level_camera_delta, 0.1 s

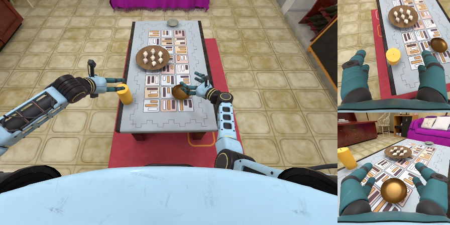R 110 604 491, -62 26 74, 77 0 64, 88, tips 19 -52 131, 19 52 131, -19 52 131, -19 -52 131. L -275 515 414, 13 71 69, 98 0 -18, 112, tips 19 66 131, 19 -66 131, -19 -66 131, -19 66 131. Camera 774, 0 89 45, 100 0 0

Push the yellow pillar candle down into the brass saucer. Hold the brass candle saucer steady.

R501525500500500500499t500500499i500500500m500500500r500499500 L501525500
